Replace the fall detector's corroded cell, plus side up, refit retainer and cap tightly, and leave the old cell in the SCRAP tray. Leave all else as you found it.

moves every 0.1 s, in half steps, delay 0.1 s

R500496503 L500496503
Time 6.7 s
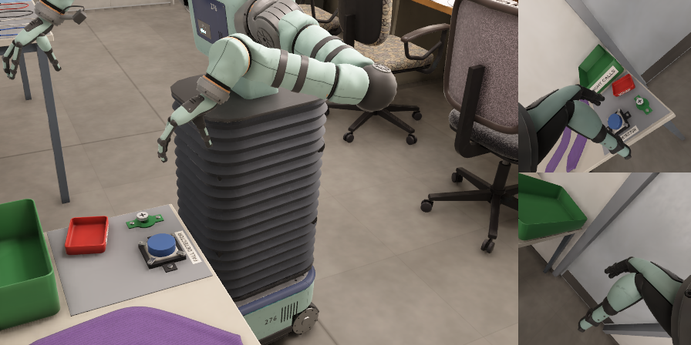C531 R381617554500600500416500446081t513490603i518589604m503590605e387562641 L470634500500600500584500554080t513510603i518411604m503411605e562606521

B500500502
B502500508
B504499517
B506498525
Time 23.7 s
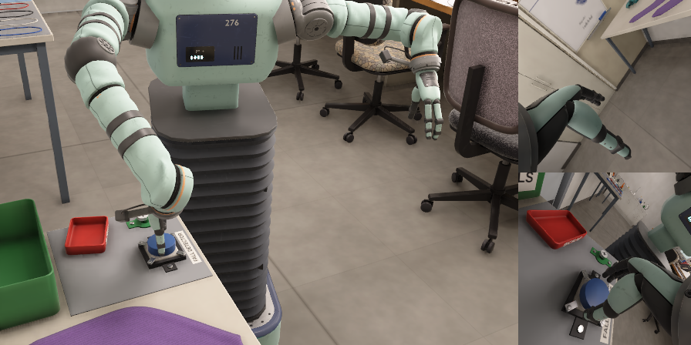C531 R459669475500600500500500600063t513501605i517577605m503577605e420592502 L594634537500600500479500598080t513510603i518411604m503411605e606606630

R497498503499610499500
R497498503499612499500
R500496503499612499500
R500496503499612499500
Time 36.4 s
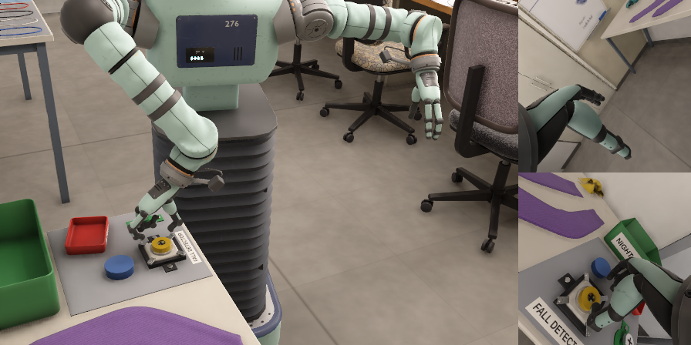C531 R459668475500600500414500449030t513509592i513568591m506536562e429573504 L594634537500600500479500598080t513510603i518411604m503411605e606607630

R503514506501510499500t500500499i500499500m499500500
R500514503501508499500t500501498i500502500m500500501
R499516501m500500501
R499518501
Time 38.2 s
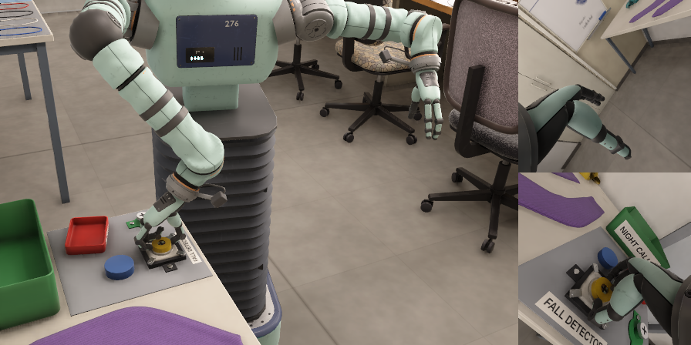C531 R459675475500600500411500454021t513515590i514561591m505536562e431579503 L594634537500600500479500598080t513510603i518411604m503411605e606607630

Rt504531487i506473483
Rm500500497
Rt504531485i505471481m500500497
R499494501
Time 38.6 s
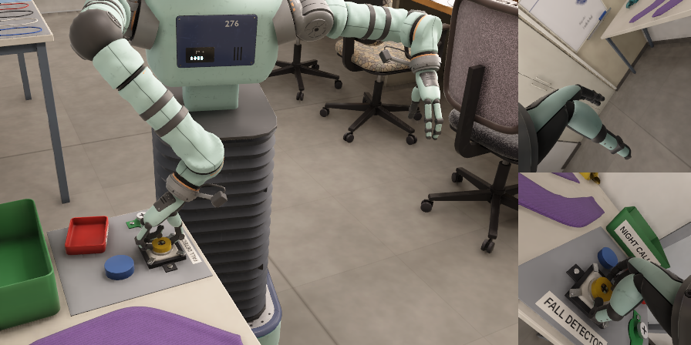C531 R460675475500600501411501454019t513517591i514561591m505537558e431579503 L594634537500600500479500598080t513510603i518411604m503411605e606607630

R497490500m500500497
R496486502499502501500
R496482502
R499484501t505530483m500500498
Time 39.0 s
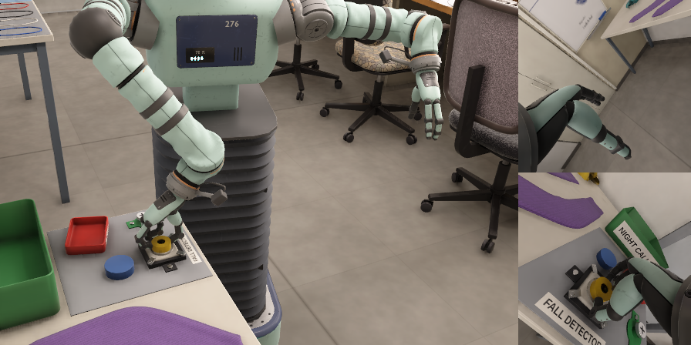C531 R459673475500600500411500455019t514518592i514561592m505537555e431578504 L594634537500600500479500598080t513510603i518411604m503411605e606607630

R499486501
R497484500
R496480502500498500500m500501499
R486476506500488500500
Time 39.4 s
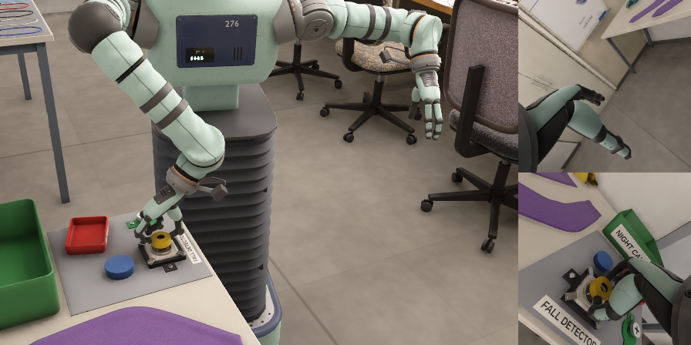C531 R459670475500600500411500454019t516518592i514561592m505537554e430575504 L594634537500600500479500598080t513510603i518411604m503411605e606607630

R473474508500478500500
R452482511500466500500
R435492514500456500500
R431500516500456500500
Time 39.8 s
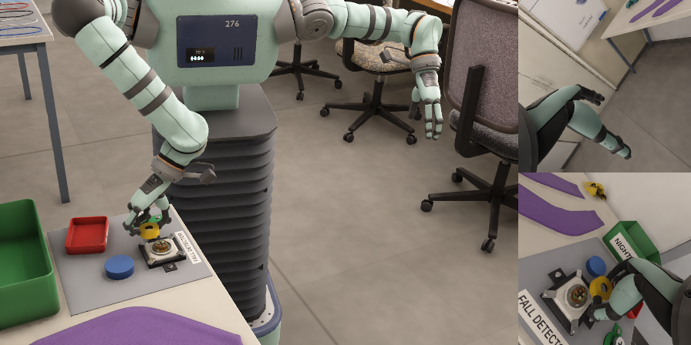C531 R450667477500600500426500433019t516518592i514561592m505538553e420568505 L594634537500600500479500598080t513510603i518411604m503411605e606607630

R440504515501460499500
R459518512501468499500
R478532507500478500500
R489538503
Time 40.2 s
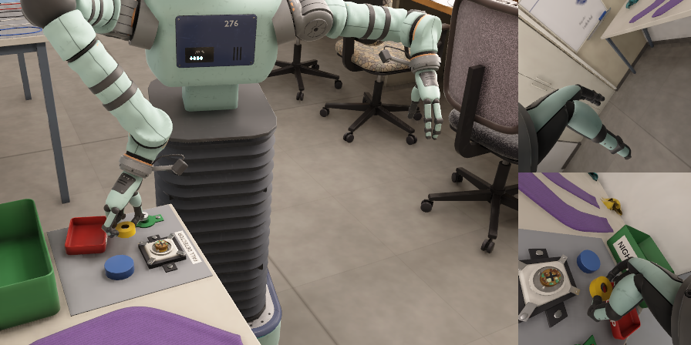C531 R441671480500600500444500417019t516518592i514561592m505538553e411568506 L594634537500600500479500598080t513510603i518411604m503411605e606607630

R496536502500498500500
R499526501t501530483i507470480m500500499
R499516501
hold
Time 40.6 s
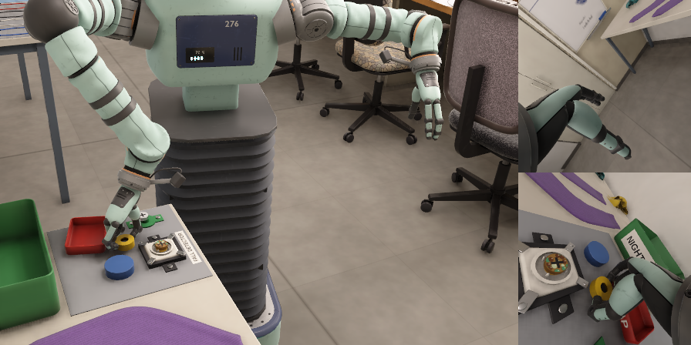C531 R440678480500600500445500416019t515518592i514561592m505538553e412573504 L594634537500600500479500598080t513510603i518411604m503411605e606607630

hold
hold
R499500501t500517493i503482492
Rt501500500i500499500
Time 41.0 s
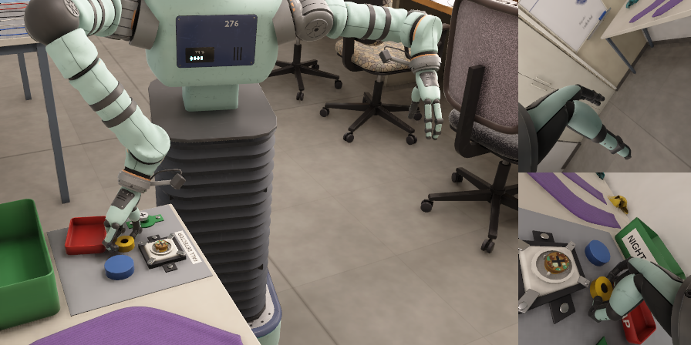C531 R440678480500600500445500416019t514518592i514561592m505537552e412573504 L594634537500600500479500598080t513510603i518411604m503411605e606607630

R497500503500498500500t500499500i500501500
Rt500498500i500502500
R497498500t500498500i500502500
R497494500t500497500i500502500
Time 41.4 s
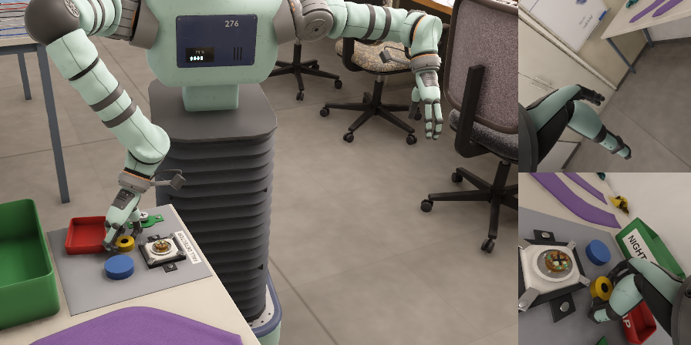C531 R440678480500600500446500416023t515516592i513564592m505537552e412573504 L594634537500600500479500598080t513510603i518411604m503411605e606607630

R499480501t497494499i499505499m500499504
R499466501500502500500t498496499i499503499m500500505
R504456501500510500500t499498499m500500505
R513456498500520500500m500500505
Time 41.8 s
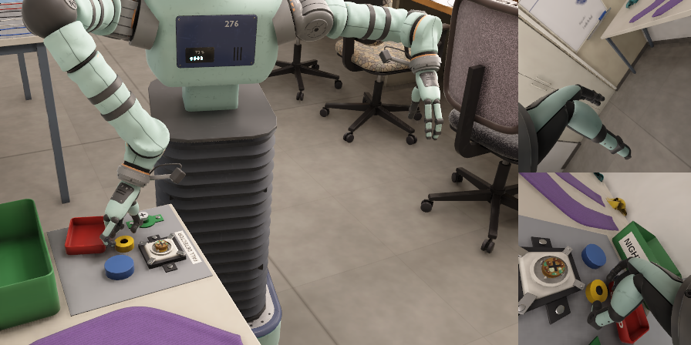C531 R441672480500600500443500418029t513511591i513567591m505537557e411569506 L594634537500600500479500598080t513510603i518411604m503411605e606607630

R532470492500532500500m500500505
R553486486500542500500
R565496486500546500500m500500502
R563498487500546500500
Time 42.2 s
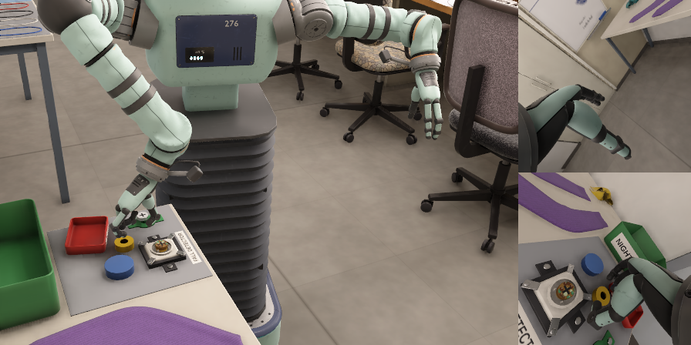C531 R452669477500600500421500438029t513511591i513567591m505537562e422570505 L594634537500600500479500598080t513510603i518411604m503411605e606607630

R548498492499536499500
R528496496499522499500
R511496500500510500500
R501498501
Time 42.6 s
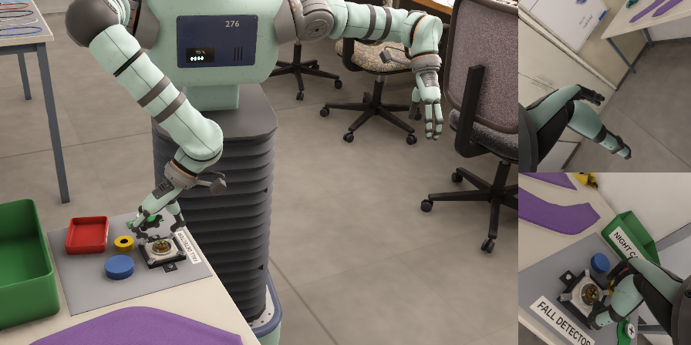C531 R459669476500600500411500455029t513511591i513567591m505537562e430574504 L594634537500600500479500598080t513510603i518411604m503411605e606607630

hold
hold
R497504500t500503500i500497500
R497512500t500504500
R497516500t501514497i502487496m500500499
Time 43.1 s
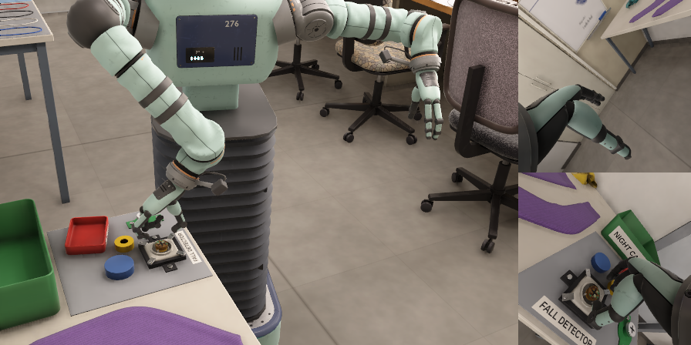C531 R459670475500600501411500454027t513512591i513566591m505537562e430575504 L594634537500600500479500598080t513510603i518411604m503411605e606607630

R497516500t500503500i500497500m500500501
R497516500t501509498i502490498m500500499
R497516503t500495501i499504502m500500501
R497514503t500496501
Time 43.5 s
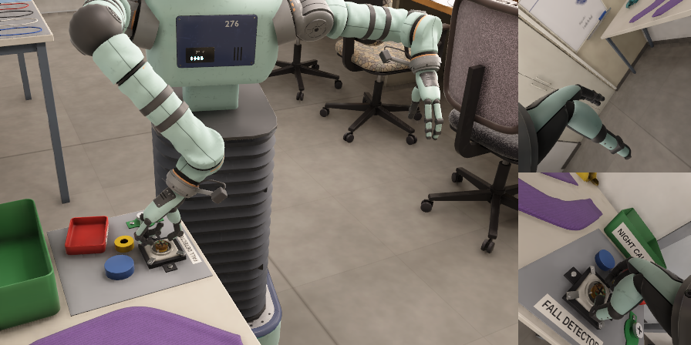C531 R459674475500600501411500455013t514521589i515557590m505537562e431578504 L594634537500600500479500598080t513510603i518411604m503411605e606607630

R499510501
R499504501
hold
Ri500502501
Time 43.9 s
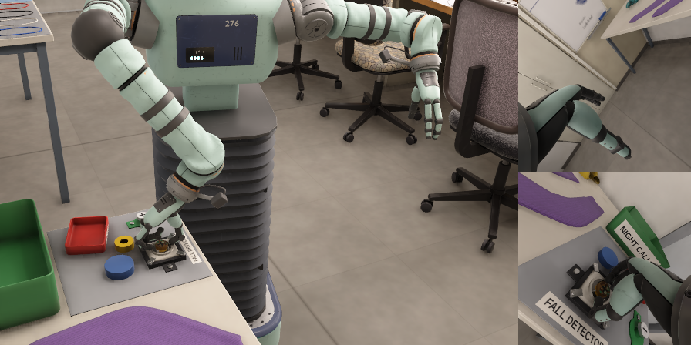C531 R459676475500600500411500454020t513517590i514562591m505537563e432579504 L594634537500600500479500598080t513510603i518411604m503411605e606607630

hold
Rt500502500i500499501
Rt500504500i500496501
hold
Rt501504500i501496501
Ri501496501
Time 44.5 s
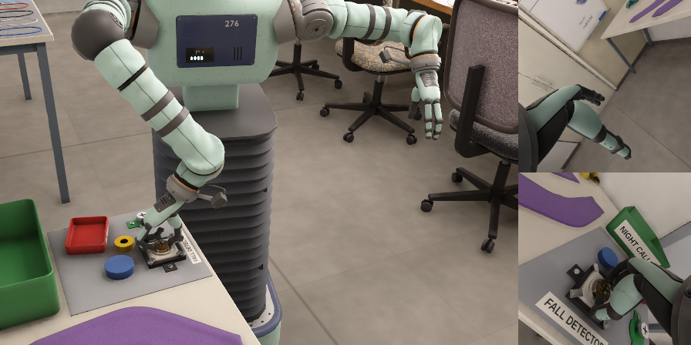C531 R459676475500600500411500454015t514520590i514558591m505537563e432579503 L594634537500600500479500598080t513510603i518411604m503411605e606607630

Rt500501501i500496501
Rt500497500i500496501
Rt500499500i499500500
Rt501505498i501496498m500500499
Rt501511497i502491496m500500497
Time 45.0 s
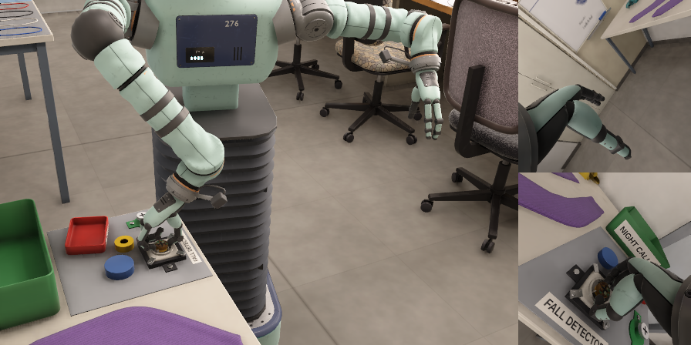C531 R459676475500600500411500454013t514521590i515555591m505537562e432579503 L594634537500600500479500598080t513510603i518411604m503411605e606607630

Rt501513495i502488494
Rt501512496m500500497
Rt501513496i502487495m500500497
R499496501t501513495
R497490503m500500497
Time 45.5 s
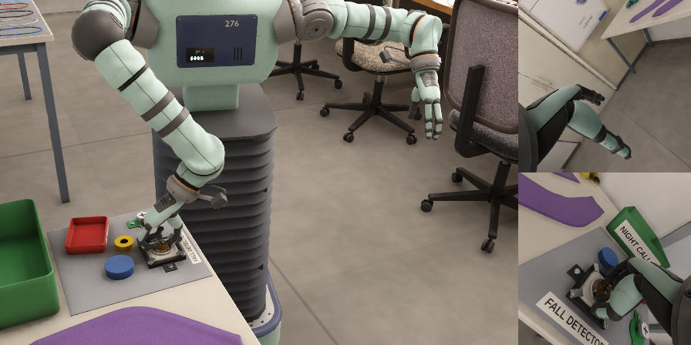C531 R459676475500600500411500454010t514523590i515555591m505537558e432579504 L594634537500600500479500598080t513510603i518411604m503411605e606607630

R497486503
R497482500499502499500
R496472502499506499500i503487493m500500498
R490468505500514500500
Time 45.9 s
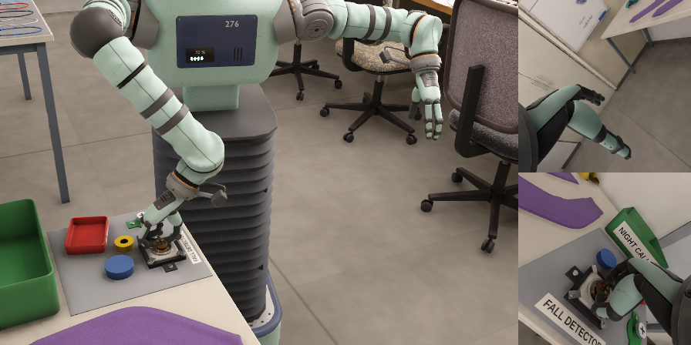C531 R459673475500600500410500455010t514523590i515554592m505537556e431577504 L594634537500600500479500598080t513510603i518411604m503411605e606607630

R472478510500532500500
R451490512500550500500i501487492m500501498
R424496517500572500500
R405498524501592501500
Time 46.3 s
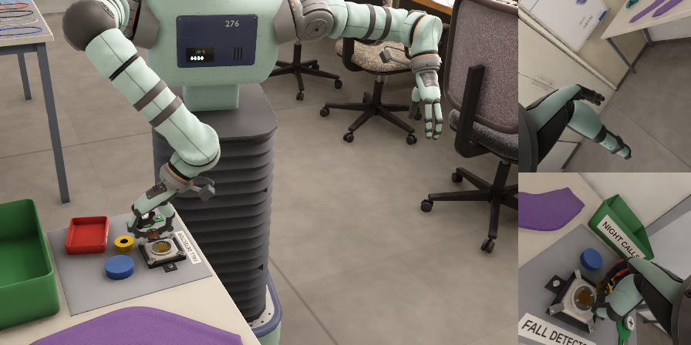C531 R452669477500600499401500484010t514524590i515554592m506537553e423576503 L594634537500600500479500598080t513510603i518411604m503411605e606607630

R396498527503600500500
R396498527500600500500
R410498524500586500500
R431498518501566501500
